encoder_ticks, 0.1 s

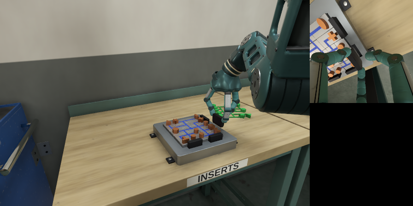R joints 33 9 98 37 -89 118, 430 -150 97, 0 0 -100, -82 -57 0, 41, tips 0 -34 152, 16 9 148, -30 17 152. Torso joints 842. Base. Camera -48 224 366, 90 -24 -36, -27 -96 -5
2425,2150,3165,2464,1031,3389,41,0,-34,152,16,9,148,-30,17,152,842,0,0,2048

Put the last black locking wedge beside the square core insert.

2431,2145,3148,2468,1045,3374,26,0,-22,149,16,9,147,-15,8,147,842,0,0,2048
